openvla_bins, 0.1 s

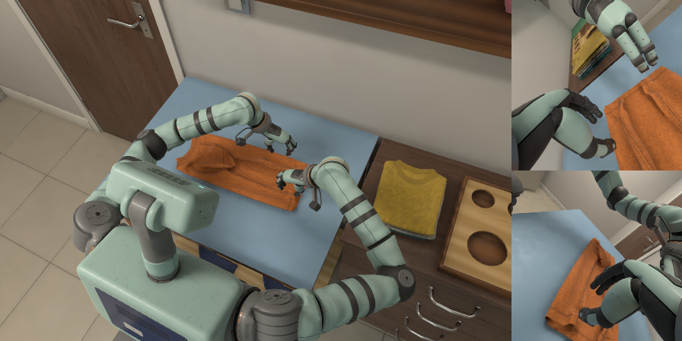R 97 56 1199, -3 48 88, -84 -48 23, 31, tips 12 18 104, 18 61 105, 4 62 105. L 74 -60 1262, 8 50 86, -98 -11 16, 36, tips 13 -15 104, 18 -64 105, 3 -64 105. Base. Camera 1125, -10 -55 -83

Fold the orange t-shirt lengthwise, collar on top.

129 130 129 128 126 126 100 128 128 128 128 128 128 128 128 128 139 131 128 130 130 133 114 128 128 128 128 128 128 128 128 128 128 128 128
